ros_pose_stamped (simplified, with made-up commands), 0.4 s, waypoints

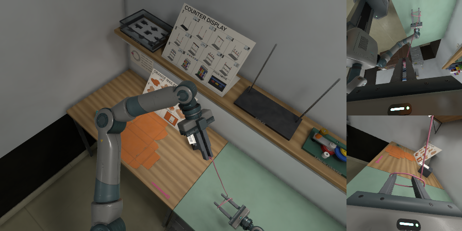R 612 -48 955, 15 95 -27, 96 -7 26, 53. L 490 118 1526, -17 -69 -70, 97 -25 1, 11. Base. Camera 68 47 2308, 49 30 -82, 64 -76 11
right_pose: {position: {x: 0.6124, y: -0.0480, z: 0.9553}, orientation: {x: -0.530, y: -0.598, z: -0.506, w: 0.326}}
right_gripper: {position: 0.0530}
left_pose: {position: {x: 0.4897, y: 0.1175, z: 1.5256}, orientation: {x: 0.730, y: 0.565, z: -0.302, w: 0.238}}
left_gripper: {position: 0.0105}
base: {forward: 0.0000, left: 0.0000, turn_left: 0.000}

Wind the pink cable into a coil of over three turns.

right_pose: {position: {x: 0.6246, y: -0.0539, z: 0.9599}, orientation: {x: -0.540, y: -0.595, z: -0.504, w: 0.315}}
right_gripper: {position: 0.0534}
left_pose: {position: {x: 0.4792, y: 0.1279, z: 1.5206}, orientation: {x: 0.732, y: 0.560, z: -0.308, w: 0.237}}
left_gripper: {position: 0.0000}
base: {forward: 0.0000, left: -0.0001, turn_left: 0.000}
